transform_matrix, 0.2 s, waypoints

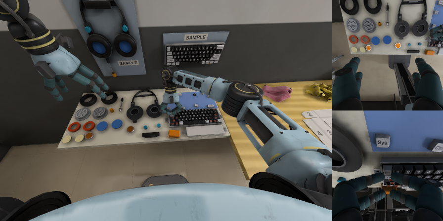R 457 -59 35, -47 0 -88, 1 -100 0, 10, tips 19 -13 110, 19 13 110, -19 11 108, -19 -12 108. L 396 241 302, 0 0 -100, 0 -100 0, 112, tips 19 66 131, 19 -66 131, -19 -66 131, -19 66 131. Camera 126 -4 557, 57 -5 -82, -8 -100 0
right matrix: 0.883 0.010 -0.469 0.457 0.009 -1.000 -0.005 -0.059 -0.469 0.000 -0.883 0.035; gripper: 0.010; thumb: 0.019 -0.013 0.110; index: 0.019 0.013 0.110; middle: -0.019 0.011 0.108; ring: -0.019 -0.012 0.108
left matrix: 1.000 0.001 -0.002 0.396 0.001 -1.000 -0.001 0.241 -0.002 0.001 -1.000 0.302; gripper: 0.112; thumb: 0.019 0.066 0.131; index: 0.019 -0.066 0.131; middle: -0.019 -0.066 0.131; ring: -0.019 0.066 0.131

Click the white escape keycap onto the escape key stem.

right matrix: 0.883 0.010 -0.470 0.457 0.009 -1.000 -0.004 -0.059 -0.470 0.000 -0.883 0.041
left matrix: 1.000 0.001 -0.002 0.396 0.001 -1.000 0.000 0.241 -0.002 0.000 -1.000 0.302
